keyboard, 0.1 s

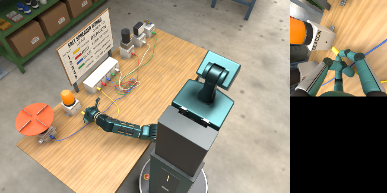R -362 1272 738, -55 71 44, 56 71 -44, 17, tips 0 29 107, 9 5 151, -10 6 151. Base. Camera 1320, 0 83 56, 100 0 0

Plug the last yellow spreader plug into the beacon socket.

> a1 x15
